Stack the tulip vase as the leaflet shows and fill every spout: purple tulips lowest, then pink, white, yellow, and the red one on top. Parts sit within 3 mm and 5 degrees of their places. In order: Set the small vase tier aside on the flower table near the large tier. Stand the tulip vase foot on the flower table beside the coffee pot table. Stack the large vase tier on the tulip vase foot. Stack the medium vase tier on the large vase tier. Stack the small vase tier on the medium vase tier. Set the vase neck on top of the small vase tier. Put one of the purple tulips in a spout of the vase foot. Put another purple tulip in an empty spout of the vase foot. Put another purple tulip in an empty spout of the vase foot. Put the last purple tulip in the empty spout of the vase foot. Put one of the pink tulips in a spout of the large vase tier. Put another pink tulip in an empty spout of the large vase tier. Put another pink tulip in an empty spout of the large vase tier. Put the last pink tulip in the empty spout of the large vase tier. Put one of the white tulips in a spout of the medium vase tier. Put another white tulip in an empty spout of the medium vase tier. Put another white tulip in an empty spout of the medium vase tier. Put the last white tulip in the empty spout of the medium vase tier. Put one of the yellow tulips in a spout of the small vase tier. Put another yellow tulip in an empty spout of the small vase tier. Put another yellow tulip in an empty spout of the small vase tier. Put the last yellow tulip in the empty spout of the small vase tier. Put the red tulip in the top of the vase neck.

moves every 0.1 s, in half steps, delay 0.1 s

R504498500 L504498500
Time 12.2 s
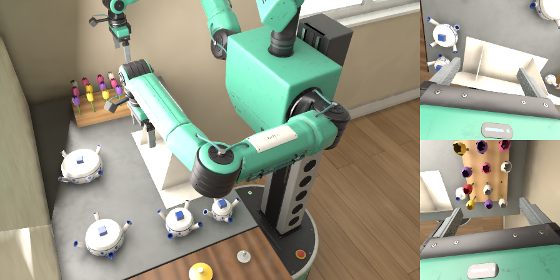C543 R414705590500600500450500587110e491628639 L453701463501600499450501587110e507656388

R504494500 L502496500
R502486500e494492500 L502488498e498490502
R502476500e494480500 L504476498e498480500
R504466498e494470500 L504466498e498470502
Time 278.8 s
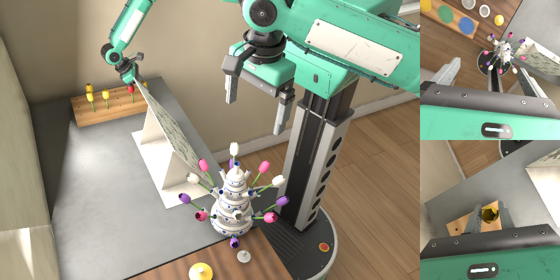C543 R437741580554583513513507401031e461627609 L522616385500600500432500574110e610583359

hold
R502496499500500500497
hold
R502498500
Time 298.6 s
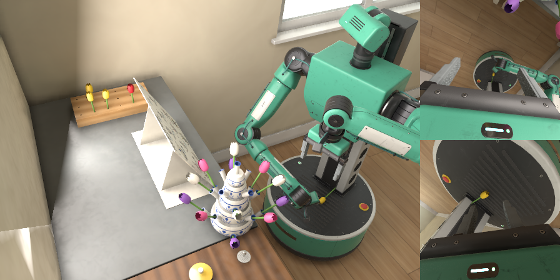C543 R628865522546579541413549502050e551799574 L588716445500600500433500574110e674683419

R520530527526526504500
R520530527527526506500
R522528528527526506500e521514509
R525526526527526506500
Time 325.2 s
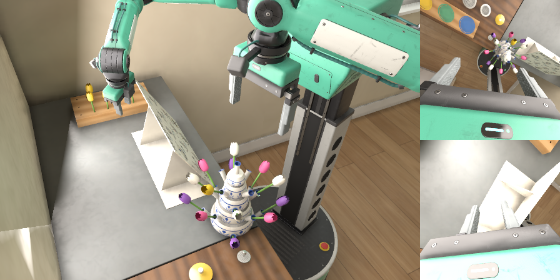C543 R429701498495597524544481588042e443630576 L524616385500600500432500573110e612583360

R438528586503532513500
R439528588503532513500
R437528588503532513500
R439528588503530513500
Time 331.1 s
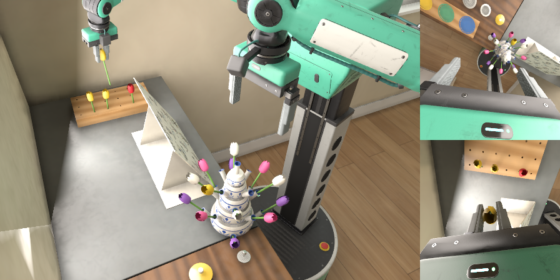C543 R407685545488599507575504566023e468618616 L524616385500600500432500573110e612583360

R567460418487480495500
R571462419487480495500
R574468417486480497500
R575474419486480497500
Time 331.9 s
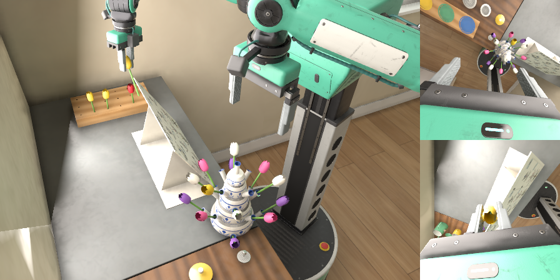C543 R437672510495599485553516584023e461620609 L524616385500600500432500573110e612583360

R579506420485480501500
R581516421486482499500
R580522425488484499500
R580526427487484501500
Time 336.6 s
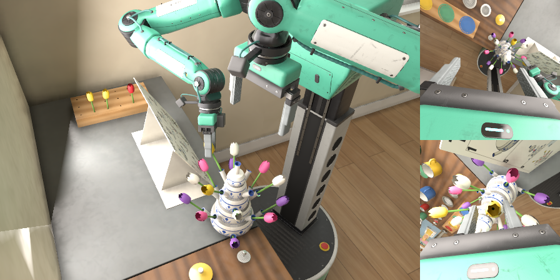C543 R504706450503591459520540589047e442652543 L524616385500600500432500573110e612583360

R500446527
R482444533501500502500
R452452538505502503500
R422466541509504506497e494448568
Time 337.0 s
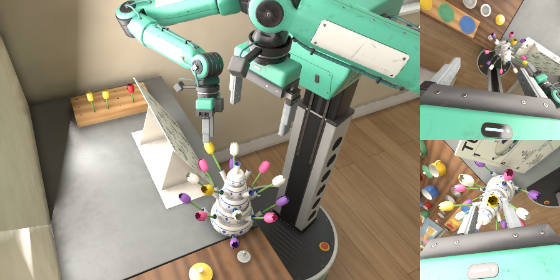C543 R501695455502591459520540590047e440645548 L525616385500600500432500573110e612583360

R405484543511504507500e500452574
R400494548512506509497e506462576
R402496556512506509500e512466577
R406494564514506512500e515468576
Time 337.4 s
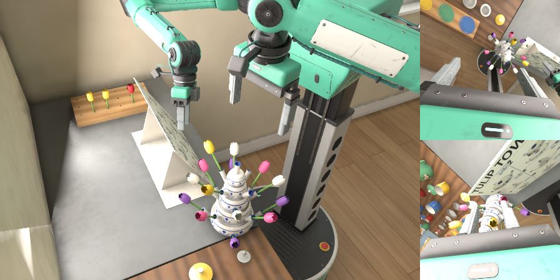C543 R480692465496594467522533592041e440636564 L524616385500600500432500573110e611583360

R409494568514506512500e519474573
R411496569514508512500e521476567
R409498568514508512500e522478563
R409500568514506512500e523480551
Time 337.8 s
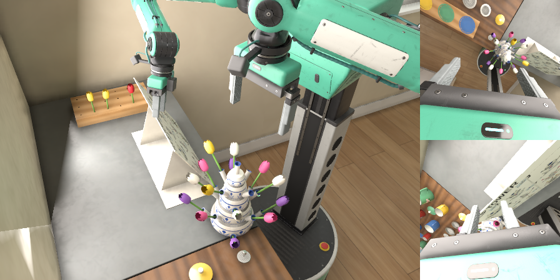C543 R460691479487596476524526594041e444629580 L524616385500600500432500573110e612583360

R409504568515506514500
R409508568515508514500
R411512569513508514500
R413514569513508514500
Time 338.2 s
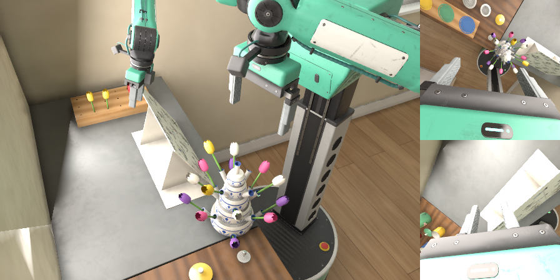C543 R440692494477597487526518595041e449626592 L524616385500600500432500573110e611583360

R415518570513506514500
R416522568514506512500
R415526570513506514500
R417528568513506514500
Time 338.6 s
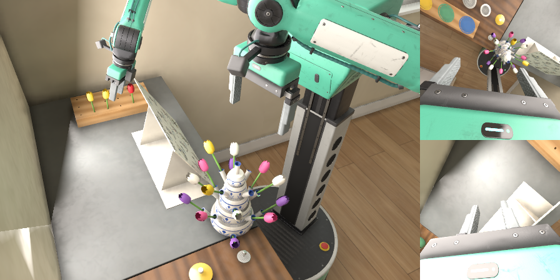C543 R421697508469595498530512595041e454625599 L524616385500600500432500573110e611583360

R419528571513508514500
R423532572511508513500
R427536573509506513500e504498507
R434542577510504511500e503496505
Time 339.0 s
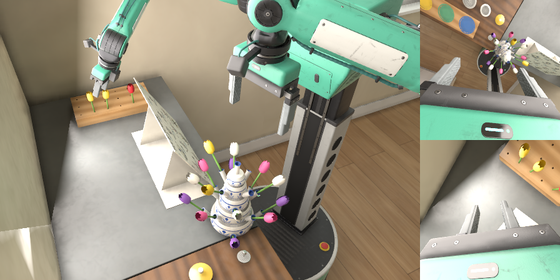C543 R403704524460591508534506594041e456625602 L524616385500600500432500573110e611583360

R440546578510504511500
R451552581508504510500
R464558582506504510500
R477558579506504508500
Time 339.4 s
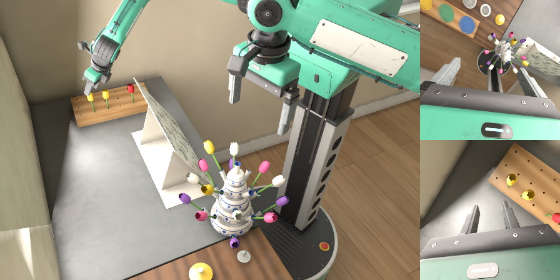C543 R390715541454588515536503593041e457625605 L524616385500600500432500573110e611583360

R486554573
R496542559
R502530544
R504516526
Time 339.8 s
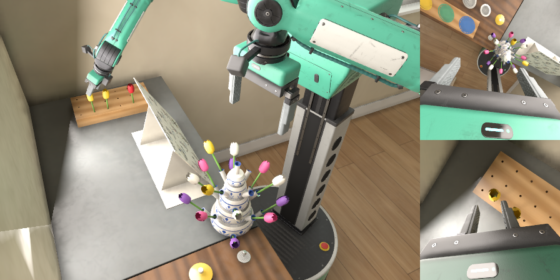C543 R387727555453586518537501593041e459626607 L524616385500600500432500573110e611583360

hold
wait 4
R502496499
hold
hold
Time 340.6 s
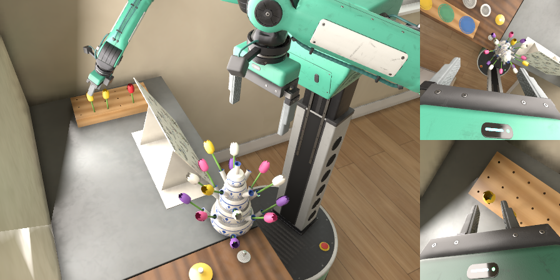C543 R387728557452586518537501593041e460626608 L524616385500600500432500573110e611583360

hold
R493510502502500500500
R484522506502500499497
R477534509502500499500
R477536511502500500497
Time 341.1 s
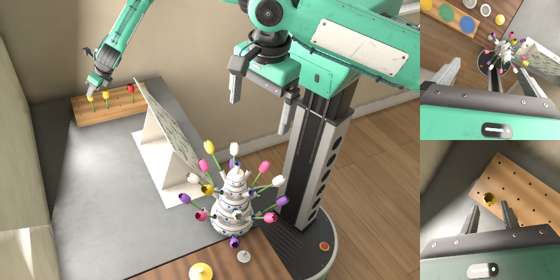C543 R385731557453586519537500593038e458627606 L524616385500600500432500573110e611583360

R481534510
R486528509500500500497
R488524505
R491518504500500500497
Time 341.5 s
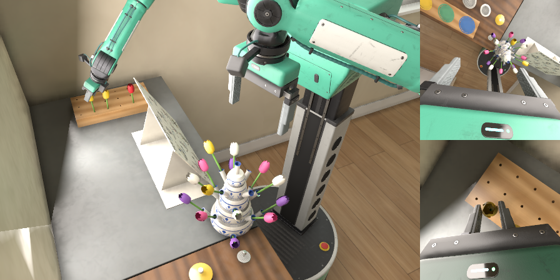C543 R380739559453586519537499593032e456631601 L524616385500600500432500573110e611583360

R496510501
R500502502500500502497
hold
hold
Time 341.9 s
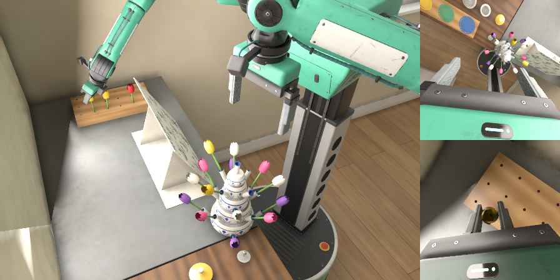C543 R379741560453586519537500593028e455632600 L524616385500600500432500573110e612583360

hold
hold
R504496501500500500497
R504494501500500500496
R502480500500500500509
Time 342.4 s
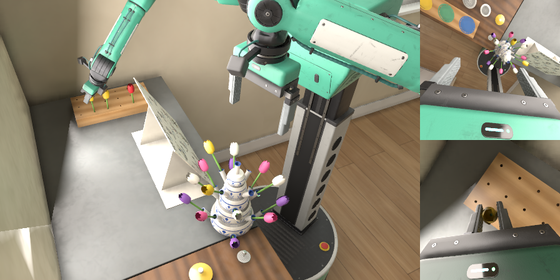C543 R379741560453586519537500593025e455632600 L524616385500600500432500573110e611583360

R500462500500500500497
R500442500500500500509
R500430498
R510422486502496499500
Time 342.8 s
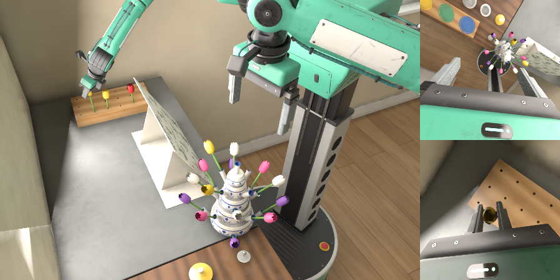C543 R378733560453586519537500593024e456629603 L524616385500600500432500573110e612583360

R521420466505492497500
R534422446505486495500
R543426432508482494500
R549432425508478494500
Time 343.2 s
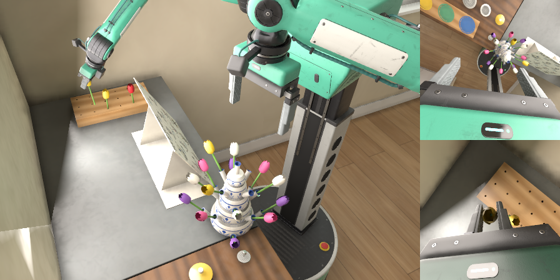C543 R383717552454587518530496595025e459625607 L524616385500600500432500573110e612583360

R551436424510478494500
R555438427510478492500
R559440426508478492500e482494481
R563442427508476492500
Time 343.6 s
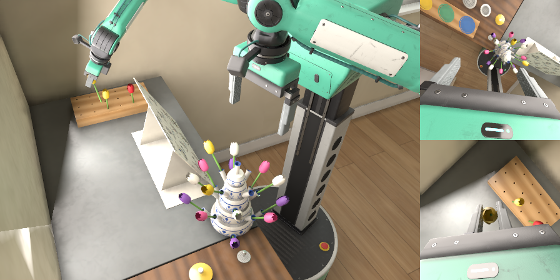C543 R394703536456588517514488598025e459624606 L524616385500600500432500573110e611583360

R563440429510476492500
R565444429510474492500
R567444428508474492500
R569446428508472492500
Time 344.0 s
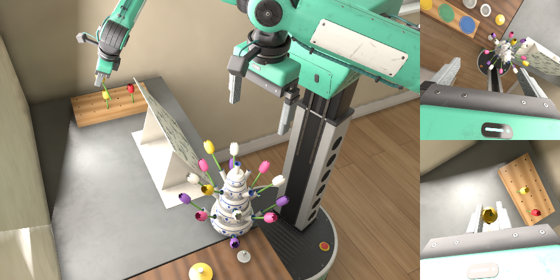C543 R407691521458589515494481598025e455623602 L524616385500600500432500573110e611583360

R569448428510472492500
R571454429510472492500e466492446
R573454427510470492500e465490440
R575456428510470492500
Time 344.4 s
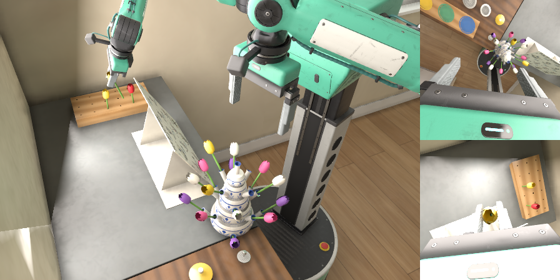C543 R422681505460591512473475593025e449623593 L524616385500600500432500573110e611583360

R575460428510468492500
R575464428510468492500
R579468429508468492500
R582472427508466492500e472490411 Le498502500
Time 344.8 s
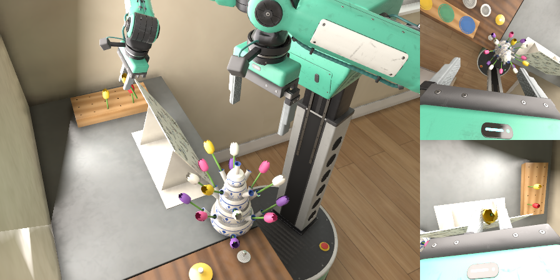C543 R438673489463592510450471582025e443621578 L524616385500600500432500573110e611583360

R583476430508466492500e477486402
R586480433510466492500
R588486433510464492500e486480398 Le496502499
R590490435508464494500e493468395
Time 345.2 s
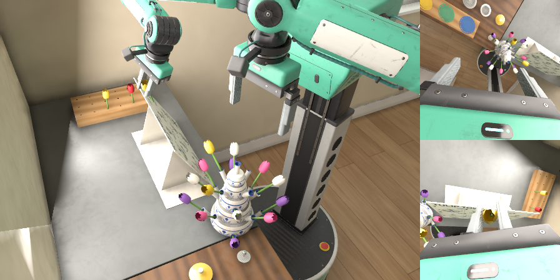C543 R456668474466594508430469564025e438619558 L524616385500600500432500573110e611583360

R593494438508464494500e496472398
R597498441508464492500e502464398
R596500443508464492500e509466397
R597504448508464494500
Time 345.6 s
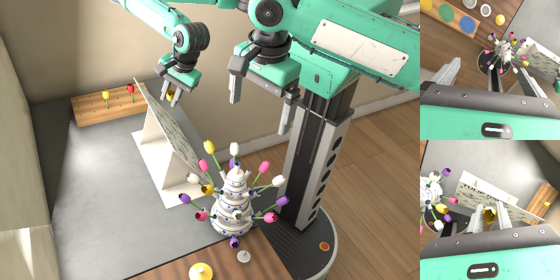C543 R475668461468595505414469541025e437612536 L524616385500600500432500573110e611583360

R599504450506464493500
R600506452505466495500
R601508457505466495500
R601510457505466495500
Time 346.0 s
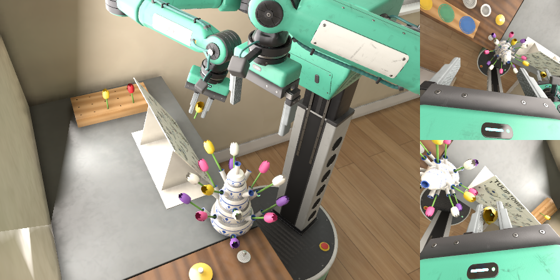C543 R496669450471596502406471516025e442611513 L524616385500600500432500573110e611583360

R601510457505466495500e545504402
R600512454505466495500
R596516451505466495500
R593524448503468495500
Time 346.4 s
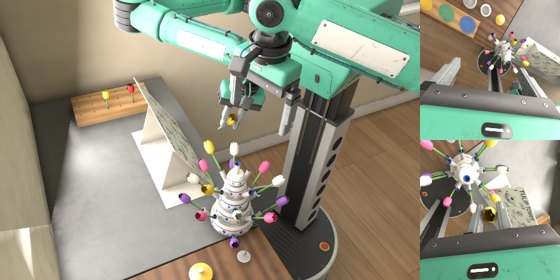C543 R518672440474597500404474490025e452612491 L525616384500600500432500573110e611583359

R588528443503470497500
R577534436503470497500
R568542432503472497500
R559550428501474496500e558524446
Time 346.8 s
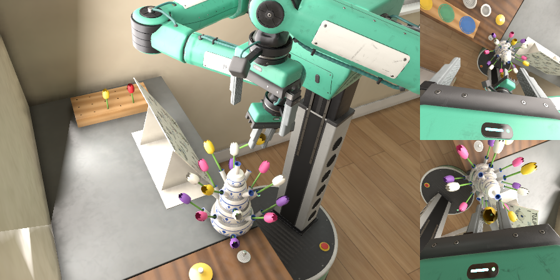C543 R536679427477597498408477468025e465616473 L525616384500600500432500573110e611583360

R547554425500478498500e557526452
R532554429499484498500
R521550437498492500500e539550475
R511538455
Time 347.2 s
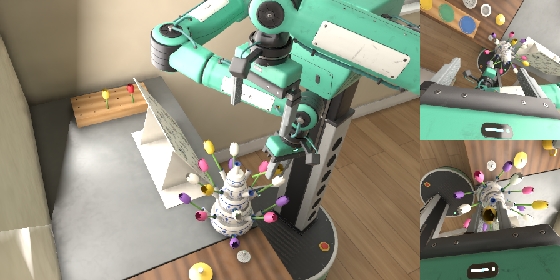C543 R546690411479598496413479454025e478623463 L525616384500600500432500573110e611583360

R505526472
R499512487
hold
hold
